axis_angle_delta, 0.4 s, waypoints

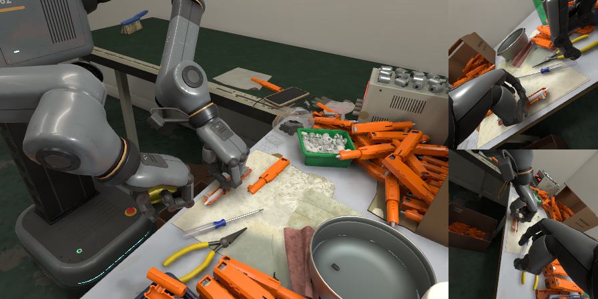R 675 -144 817, 0 3 -100, 40 92 3, 17, tips 17 23 123, 26 69 125, 6 44 75, -13 40 67. L 688 5 768, 4 0 -100, -100 0 -4, 0, tips 17 -42 107, 24 -50 108, 6 -45 63, -14 -43 56. Camera 956 -388 1192, -46 67 -57, 82 58 2

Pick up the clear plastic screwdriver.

right position: 0.0 0.0 0.0; gripper: 1.7; thumb: 0.0 0.0 0.0; index: 0.0 0.0 0.0; middle: 0.0 0.0 0.0; ring: 0.0 0.0 0.0
left position: 0.0 0.4 0.9; gripper: 0.1; thumb: 0.1 0.0 0.0; index: 0.0 0.0 -0.1; middle: 0.0 0.1 0.3; ring: 0.0 0.1 0.3
